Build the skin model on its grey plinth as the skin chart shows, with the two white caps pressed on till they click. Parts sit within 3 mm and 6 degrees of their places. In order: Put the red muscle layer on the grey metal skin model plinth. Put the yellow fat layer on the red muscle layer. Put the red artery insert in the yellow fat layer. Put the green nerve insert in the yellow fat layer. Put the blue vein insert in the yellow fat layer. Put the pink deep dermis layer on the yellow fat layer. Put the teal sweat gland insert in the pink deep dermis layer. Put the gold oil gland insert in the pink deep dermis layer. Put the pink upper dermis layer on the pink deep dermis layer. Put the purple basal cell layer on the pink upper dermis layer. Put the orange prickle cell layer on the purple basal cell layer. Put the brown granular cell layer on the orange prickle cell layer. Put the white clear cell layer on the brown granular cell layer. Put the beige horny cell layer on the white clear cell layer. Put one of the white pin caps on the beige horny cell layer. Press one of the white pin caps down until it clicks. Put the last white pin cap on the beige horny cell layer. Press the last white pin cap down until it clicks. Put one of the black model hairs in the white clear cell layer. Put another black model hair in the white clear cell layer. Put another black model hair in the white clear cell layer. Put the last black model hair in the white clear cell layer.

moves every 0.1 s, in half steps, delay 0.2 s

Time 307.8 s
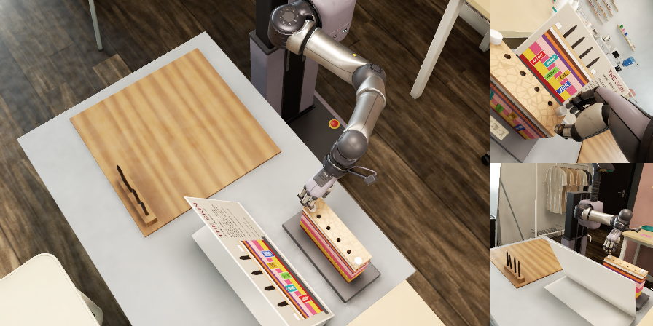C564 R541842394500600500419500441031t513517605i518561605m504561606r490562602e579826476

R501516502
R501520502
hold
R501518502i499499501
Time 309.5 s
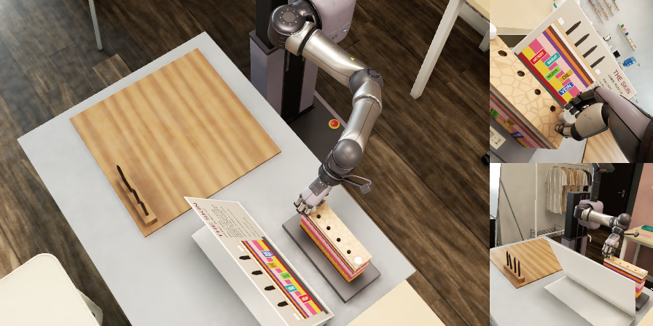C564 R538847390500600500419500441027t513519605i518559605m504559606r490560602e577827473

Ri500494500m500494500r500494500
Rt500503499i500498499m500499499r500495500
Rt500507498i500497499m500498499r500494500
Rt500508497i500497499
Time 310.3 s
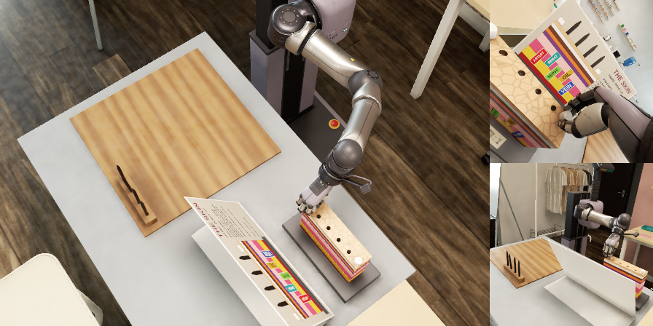C564 R538847390500600500419500441014t513527604i518553605m504553605r490549602e577828473

R499490503
Rt501506499r500499500
Ri499497500m500498500
hold
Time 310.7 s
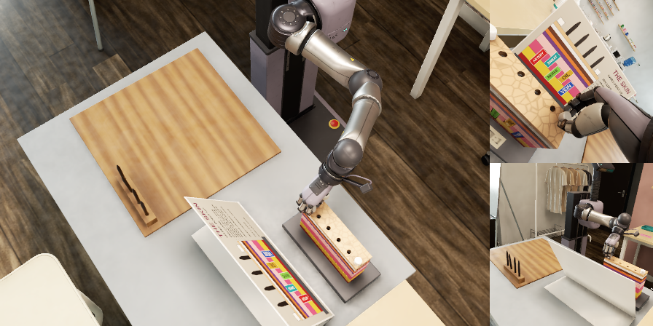C564 R538846390500600500419500441014t513526604i518552605m504553605r490549602e577828473

Rt500507498i500497499m500498499
Rt500506498
Rt500505498i500498499
Rt500506498
Rt500505499m500499500
Rt500502500i500499500
R501498502t500499500i500501500m500501500r500501500
Rt500498500i500502500m500502500r500503500
Rt500497500i500504500m500504500r500504500
Rt500496500i500505500m500505500r500505500
Rt500495500i500504500m500504500r500508500
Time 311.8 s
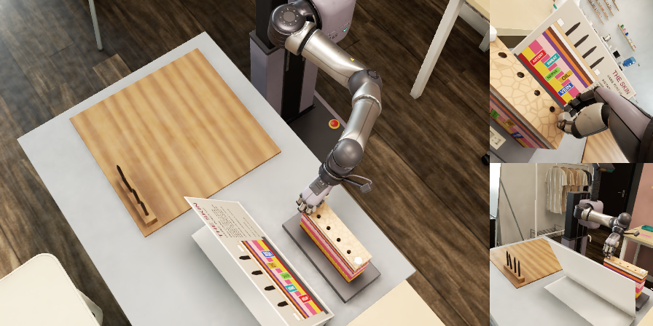C564 R538846390500600500419500441016t513525605i518553605m504554605r490550602e576828473

Ri500503500m500503500r500508500
Rr500506500
hold
Ri500501500
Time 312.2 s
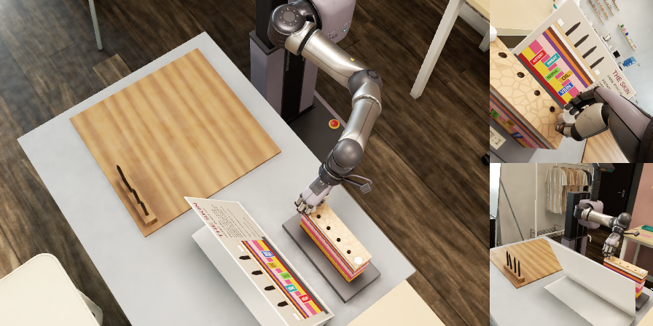C564 R538846390500600500419500441026t513520605i518558605m504559605r490558602e576828473

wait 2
R495470507
R485448515t500502500i500498500m500498500r500498500
R453448536t500505499i500499500m500499500
R424470558t500501500i500499500m500499500e505496506
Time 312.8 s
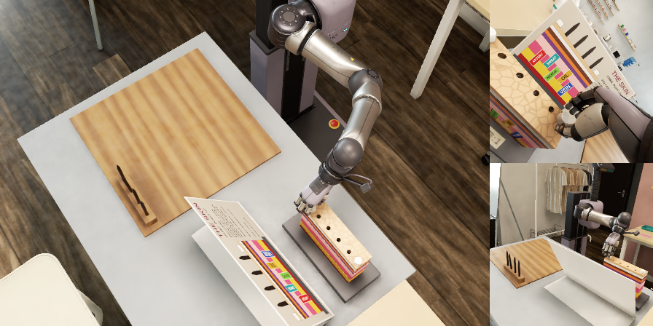C564 R537844390500600500419500441027t513519605i518559605m504559605r490560602e576827473

R402490572e506508508
R395500575500502500500e505506506
R392504575e499502498
R390504571e488500486
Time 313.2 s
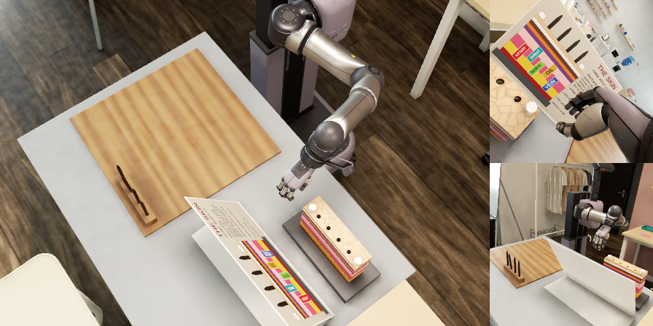C564 R527839398500600500419500441024t513522604i518558605m504558605r490558602e577825474

R387504564e478494475
R383506557e468490465
R380506547e453486453
R375506538e439486444
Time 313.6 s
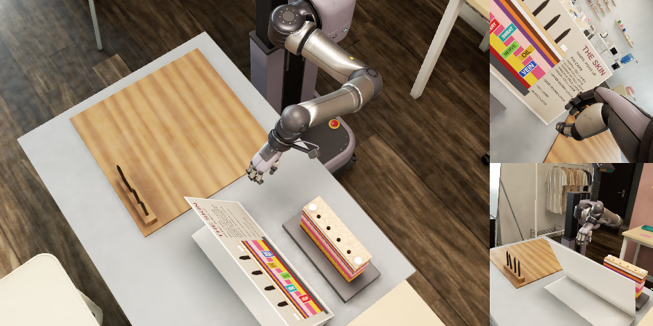C564 R505840412500600500419500441024t513521605i518558605m504558605r490558602e576825472

R374506527500502500500e430482440
R372504518e417478440
R372504506e406482441
R371506495e398482447
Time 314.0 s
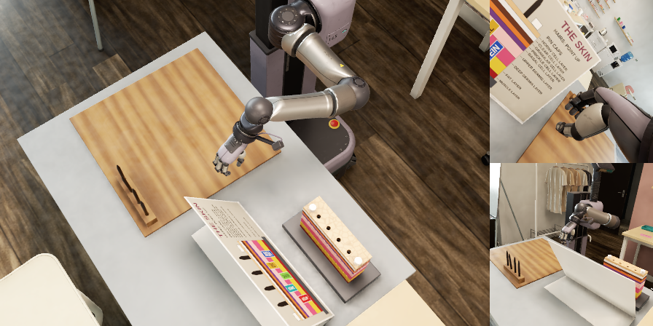C564 R482842418501600500419501442024t513521605i518558605m504558605r490558602e566822463

R373506485498502501500e390482454
R374506476e387486462
R376502466e380486470
R379504459e376488479
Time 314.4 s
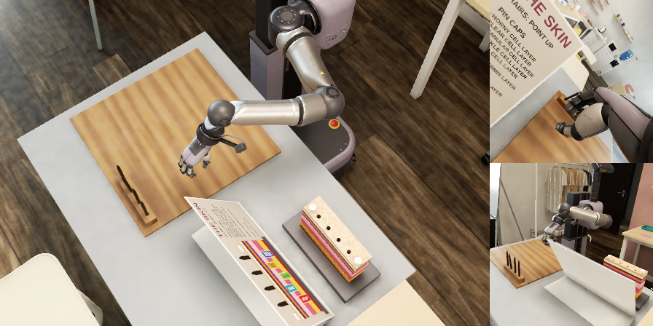C564 R462843417501600501418501442024t513521605i518558605m504558605r490558602e548818453

R383506453e375492489
R384506448e371494500
R392514448499502503500e373500508
R402528452e380508518
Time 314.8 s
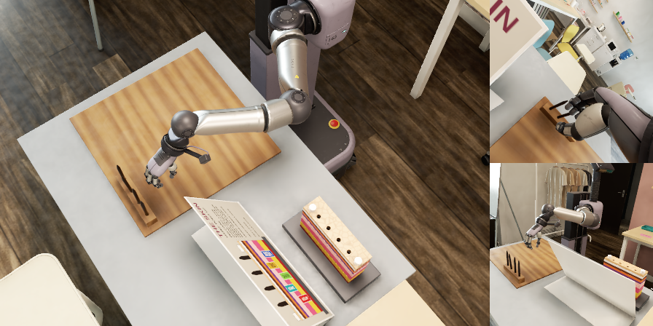C564 R438844409501600501418501443024t513521605i518558605m504558605r490558602e526816449

R432540466e414518518
R465546480
R489532492
R501514497498500501500
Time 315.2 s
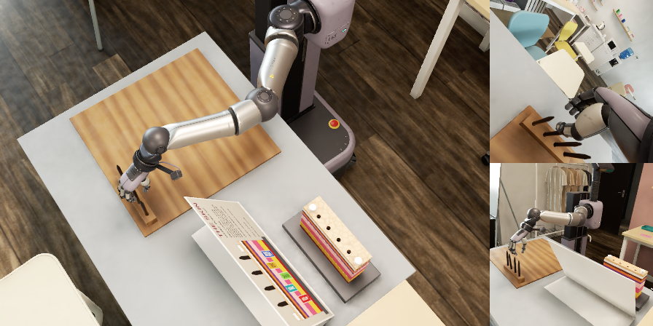C564 R421850402500600501418501443024t513521605i518558605m504558605r490558602e505817451

hold
hold
hold
hold
R503498501
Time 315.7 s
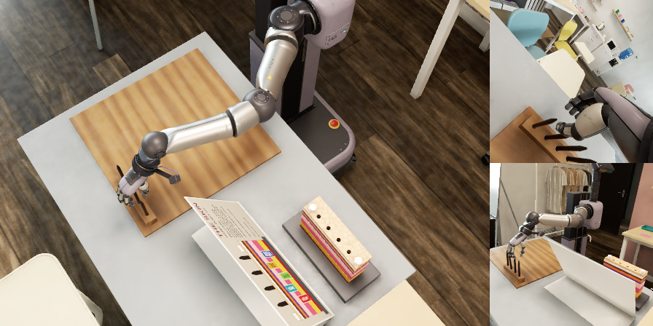C564 R421853401500600500418500443024t513521605i518558605m504558605r490558602e504819451

R504498500
hold
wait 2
R502516504
R504534503
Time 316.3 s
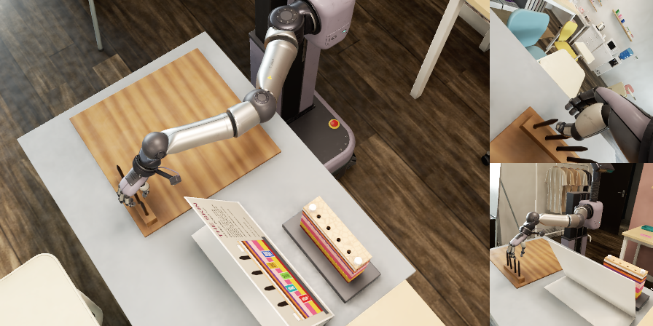C564 R421853401500600500418500443024t513521605i518558605m504558605r490558602e504819451

R504546503
R504546503
R504540503
R503534501
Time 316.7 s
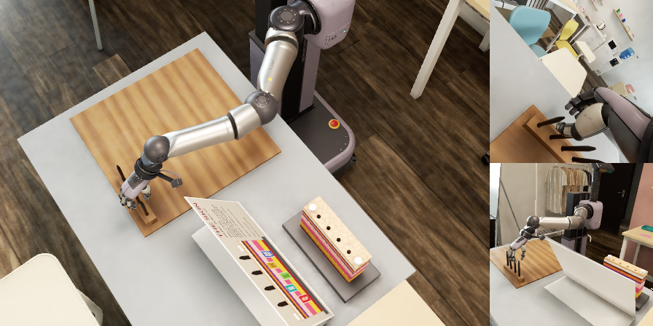C564 R421859401500600500418500443024t513521605i518558605m504558605r490558602e505821451

R503522501
hold
hold
Rt500504500i500497500m500496500r500495500
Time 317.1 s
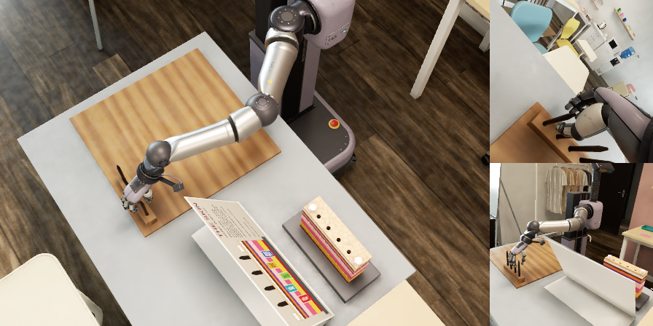C564 R421865401500600500418500443024t513521605i518558605m504558605r490558602e505823451

Rt500505500
Rt500505500i500496500m500496500r500494500
Rt500505500i500496500m500496500r500494500
Rt500505500i500496500m500496500r500494500
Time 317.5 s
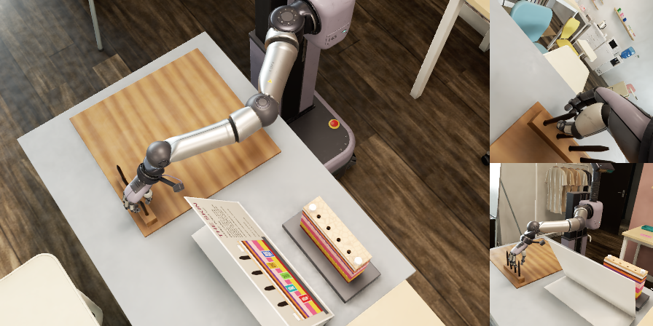C564 R421865401500600500418500443018t513524605i518556605m504555605r490554602e505823451

Rt500505500i500496500m500495500r500494500
Rt500505500i500496500m500495500r500494500
Rt500505500i500496500m500495500r500495500
R501498502t500505500i500496500m500495500
